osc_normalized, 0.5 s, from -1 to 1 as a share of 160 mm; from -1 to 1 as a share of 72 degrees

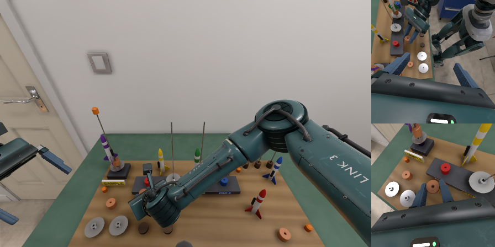R 397 139 90, 55 45 -71, 63 -77 0, 31. L 310 322 258, -19 -68 -70, -96 26 1, 110. Base. Head 0 35. Camera 117 -1 577, 82 -1 -57, -1 -100 0

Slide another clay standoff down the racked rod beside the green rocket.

[0.014, -0.315, 0.632, 0.002, 0.000, -0.213, 0.49, 0.000, 0.000, 0.000, 0.000, 0.000, 0.000, -1.00, 0.000, 0.000, 0.000, 0.000, 0.000]
